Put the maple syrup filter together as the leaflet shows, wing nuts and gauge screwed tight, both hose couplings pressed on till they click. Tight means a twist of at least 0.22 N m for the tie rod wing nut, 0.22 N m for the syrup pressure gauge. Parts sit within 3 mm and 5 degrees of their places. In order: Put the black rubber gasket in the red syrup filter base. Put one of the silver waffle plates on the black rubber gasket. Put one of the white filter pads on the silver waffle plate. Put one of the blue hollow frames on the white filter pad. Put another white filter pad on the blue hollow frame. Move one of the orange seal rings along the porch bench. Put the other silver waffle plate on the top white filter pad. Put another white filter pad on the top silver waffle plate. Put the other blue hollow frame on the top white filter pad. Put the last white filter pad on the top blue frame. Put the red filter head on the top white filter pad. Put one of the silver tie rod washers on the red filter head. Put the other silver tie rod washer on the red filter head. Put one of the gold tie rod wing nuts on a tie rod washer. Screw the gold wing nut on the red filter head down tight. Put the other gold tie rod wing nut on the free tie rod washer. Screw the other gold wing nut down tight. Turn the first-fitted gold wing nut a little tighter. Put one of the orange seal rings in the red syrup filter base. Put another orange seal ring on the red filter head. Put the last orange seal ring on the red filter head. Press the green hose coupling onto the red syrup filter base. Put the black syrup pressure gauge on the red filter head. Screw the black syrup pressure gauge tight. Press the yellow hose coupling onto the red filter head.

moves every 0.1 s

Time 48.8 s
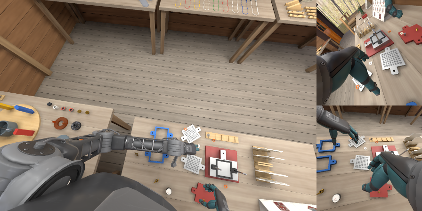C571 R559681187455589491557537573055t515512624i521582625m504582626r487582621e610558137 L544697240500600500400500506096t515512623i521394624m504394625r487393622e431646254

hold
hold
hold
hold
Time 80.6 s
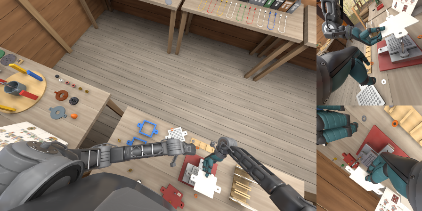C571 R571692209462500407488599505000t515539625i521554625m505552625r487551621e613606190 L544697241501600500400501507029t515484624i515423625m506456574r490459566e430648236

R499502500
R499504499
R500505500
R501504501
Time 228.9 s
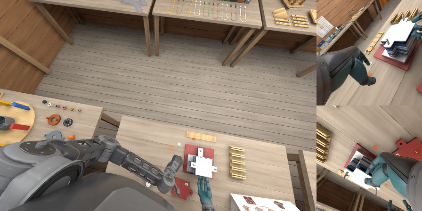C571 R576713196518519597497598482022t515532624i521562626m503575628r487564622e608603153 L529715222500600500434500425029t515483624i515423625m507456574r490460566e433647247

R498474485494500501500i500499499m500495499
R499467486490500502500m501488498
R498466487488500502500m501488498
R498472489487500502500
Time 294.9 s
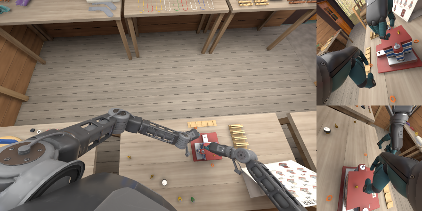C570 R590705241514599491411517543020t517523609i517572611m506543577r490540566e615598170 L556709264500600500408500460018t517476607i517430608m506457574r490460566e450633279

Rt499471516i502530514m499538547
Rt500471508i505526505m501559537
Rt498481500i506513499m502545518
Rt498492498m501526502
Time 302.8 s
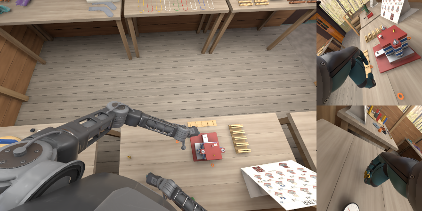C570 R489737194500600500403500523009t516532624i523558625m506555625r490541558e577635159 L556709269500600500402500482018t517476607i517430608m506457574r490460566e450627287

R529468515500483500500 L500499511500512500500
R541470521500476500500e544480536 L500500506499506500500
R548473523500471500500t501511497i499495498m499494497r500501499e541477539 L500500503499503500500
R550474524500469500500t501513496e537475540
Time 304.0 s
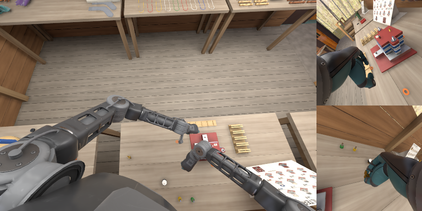C570 R549708225500600501448500415008t516533624i523559625m506555625r490543556e609609195 L556709273500600500400500494018t517476607i517430608m506457574r490460566e451623291

R554490529500467499500
R554492528499468499500
R550494526499470499500
R539497521500476499500
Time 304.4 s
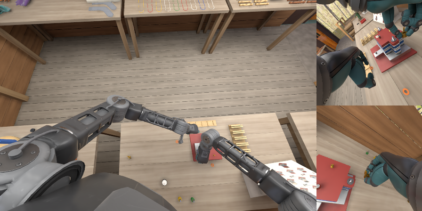C570 R571704236499600500490500400008t516533624i523559625m506555625r490543556e610605203 L556709273500600500400500494018t517476607i517430608m506457574r490460566e451623291

R527499514500484499500 L500500500
R514500508500491499500e501495507
R506500504t499509498i499495499m500495498e501496505
R502500501500498500500
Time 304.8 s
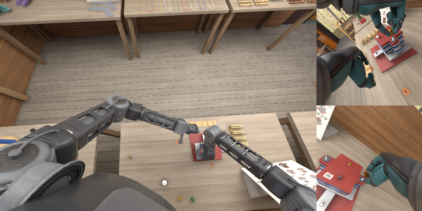C570 R579703240500600500506500400009t516533624i523559625m506555625r490543556e610602206 L556709273500600500400500494018t517476607i517430608m506457574r490460566e451623291

Ri499495498
hold
hold
hold
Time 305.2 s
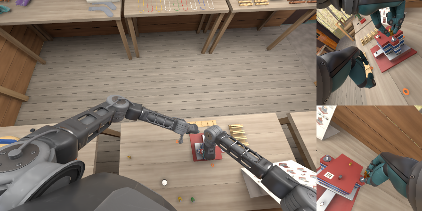C570 R579703240500600500507500400009t515533625i523558625m506555626r490543556e610602206 L556709273500600500400500494018t517476607i517430608m506457574r490460566e451623291

R500501500
R500503500
R500505500
R500506499
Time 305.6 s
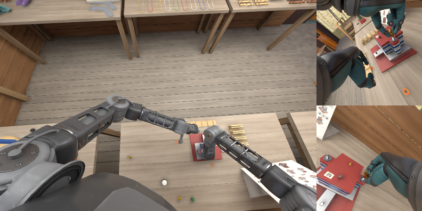C570 R579705240500600500507500400009t515533625i523558625m506555626r490543556e610603206 L556709273500600500400500494018t517476607i517430608m506457574r490460566e451623291

R500505499
R500505500
R500505500
R500505500
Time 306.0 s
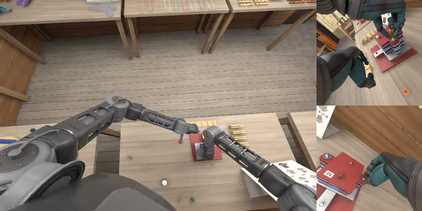C570 R579707240500600500507500400009t515533625i523558625m506555626r490543556e609604207 L556709273500600500400500494018t517476607i517430608m506457574r490460566e451623291

R500505500
R500505500
R500505500
R500505500
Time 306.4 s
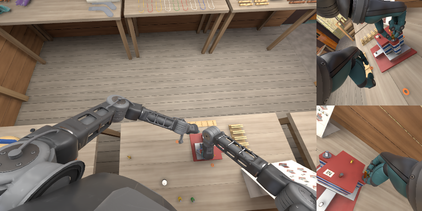C570 R579709240500600499507499400009t515533625i523558625m506555626r490543556e608605207 L556709273500600500400500494018t517476607i517430608m506457574r490460566e451623291

R500505500
R500505500
R501504500t500511497
R500499500t500512496m500494497
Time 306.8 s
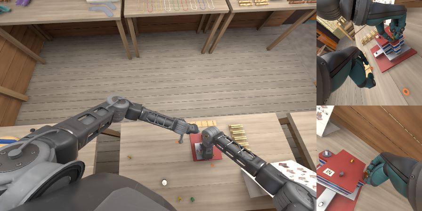C570 R579710240500600499507499400009t515533625i523558625m506555625r490543556e608606207 L556709273500600500400500494018t517476607i517430608m506457574r490460566e451623291

R500499500
hold
Rm499494497
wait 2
Rt500506498i500497499m500497498
R500499500t500499500i500499500m501500500
R501498500t500498500i500502500m501502500
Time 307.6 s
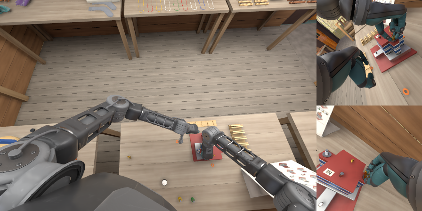C570 R579710240500600499507500400010t515532624i524558625m506555625r490543556e608606207 L556709273500600500400500494018t517476607i517430608m506457574r490460566e451623291

R501497500t500496500i500505500m500504500
R502497498498500499500t500490500i500511500m500513500r500499502
R503497495495504499500t500489500i500512500m500516499r500499505
R504498493495525501500t500494500i500508500m500513500r500499505
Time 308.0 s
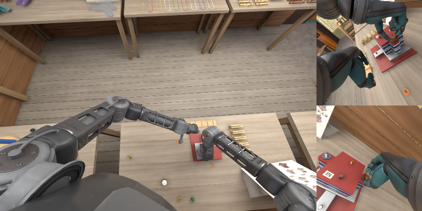C570 R579709239501600496505496400029t515523624i524568625m507567625r490542558e608605207 L556709273500600500400500494018t517476607i517430608m506457574r490460566e451623291

R505499491497547501500m500505500r500499505
R502499488498558501500r500499505
R494500488499560501500r500499505e512494459
R486500492500560501500e511491458
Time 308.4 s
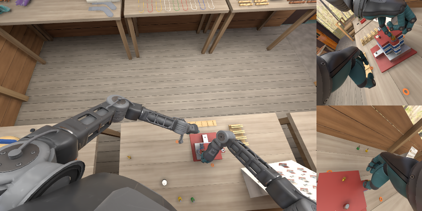C570 R580708235496600495444493417036t515520625i524571625m507572625r490541563e612605194 L556709273500600499400500494018t517476607i517430608m506457574r490460566e451623291

R481500496500560501500t501503500e509491457
R478500505500560501500e505492459
R480499511500553501500t501506499e503493468
R487494507500512501500t501507499e501497493
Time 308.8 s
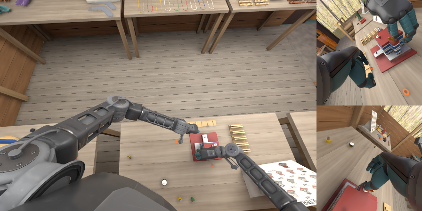C570 R572708236494600499400494496040t516517625i524571625m507572625r490540566e614601179 L556709273500600499400500494018t517476607i517430608m506457574r490460566e451623291

R495489499501468501500t500508499e499503520
R503489502501445501500t499508499e496507538
R511494505501439500500t497507499e493508546
R514500507500438499500t498502499e490508548
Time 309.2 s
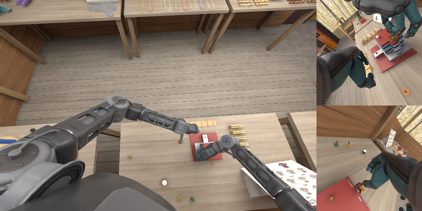C570 R572705236494600497415494448032t516524624i524571625m507572625r490540566e613603191 L556709273500600500400500494018t517476607i517430608m506457574r490460566e451623291

R516503506500439499500t499498500e488506545
R515508504500439499500t500496500e487505538
R513511501499446499500t500496501e489504529
R509508497499482499500t500498501
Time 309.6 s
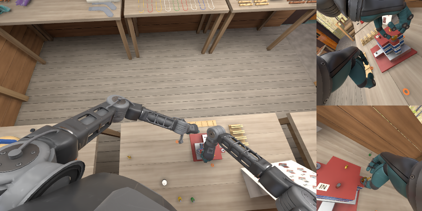C570 R579707238498600494484494401033t515523624i524571625m507572625r490540566e608605206 L556709273500600500400500494018t517476607i517430608m506457574r490460566e451623291

R506503495499522499500
R504501492500543499500
R499501490500548500500t502501500
R494501489500549501500e510494465
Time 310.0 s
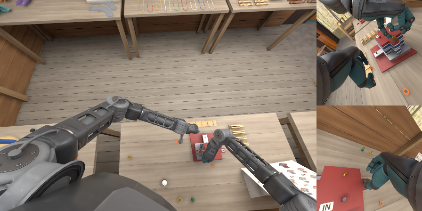C570 R580708236497600495448494415037t512520625i524571625m507572625r490540566e611605197 L556708273500600500400500494018t517476607i517430608m506457574r490460566e451623291

R489500491500548501500t504503499e509492465
R484500496500548501500e507493465
R481500500499548501500t505505499e505494466
R481500507500548501500e503494469
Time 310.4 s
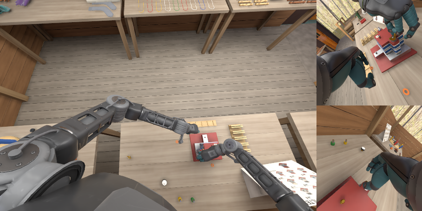C570 R575708234494600498405494468038t515518624i524571625m507572625r490540566e614602183 L556708273500600499400500494018t517476607i517430608m506457574r490460566e450623291

R483499511500541501500t503507499e502494476
R490494505501505501500e501498498
R496489498501465501500t500508499e499503521
R504489501501444501500t498507500e496507539
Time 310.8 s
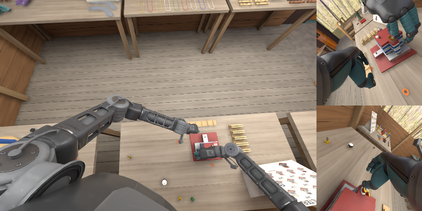C570 R571706236494600499403494478034t519522624i524571625m507572625r490540566e614601182 L556708273500600500400500494018t517476607i517430608m506457574r490460566e451623291

R510494505500439500500e492509547
R514499509500439499500t495502500e489508548
R516503507500439499500t497497500e488506544
R515508503500439499500t499496500e488505538
